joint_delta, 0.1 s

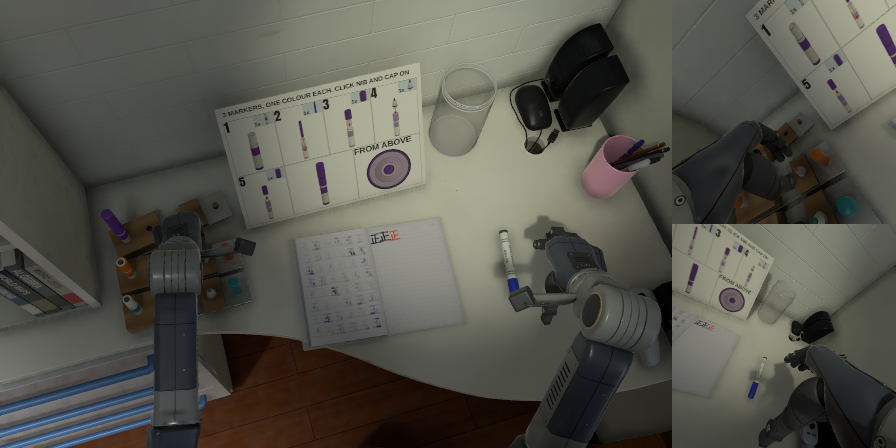R joints -57 34 52 118 -27 -98 -13, 458 -129 206, 0 0 -100, 100 0 0, 96, tips 15 -12 123, 21 106 124, 4 106 125, -13 107 122, -28 104 102. L joints 73 38 -65 84 26 -64 14, 519 435 71, 0 0 -100, -94 -34 0, 22, tips 15 -28 125, 24 -65 126, 7 -66 126, -10 -40 66, -21 -39 59. Torso joints 580. Base. Camera 137 178 1132, 39 1 -92, 7 -100 1

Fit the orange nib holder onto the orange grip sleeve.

R501502499500499499499500 L508495484488498521501499t500500500i500500500m500500500r499500500l500501501 T499 B500500500
